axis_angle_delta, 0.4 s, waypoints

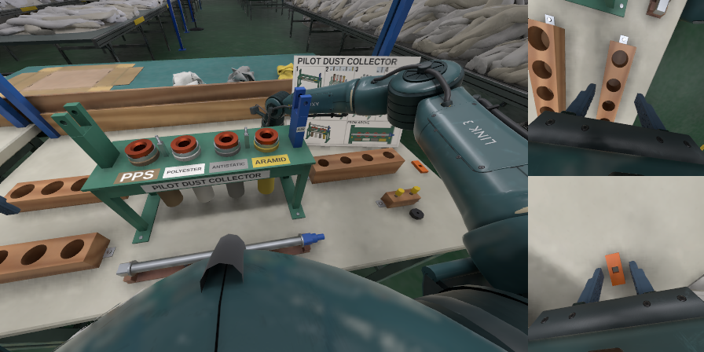R 603 -90 16, 18 21 -96, 73 -68 -1, 47. L 316 430 164, 1 0 -100, -100 0 -1, 70. Base. Head -10 48. Camera 107 -13 450, 66 -11 -75, -17 -99 0

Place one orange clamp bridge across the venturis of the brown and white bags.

right position: 0.0 0.0 0.0; gripper: 1.9
left position: 0.0 0.0 0.0
base: 0.0 0.0 0.0
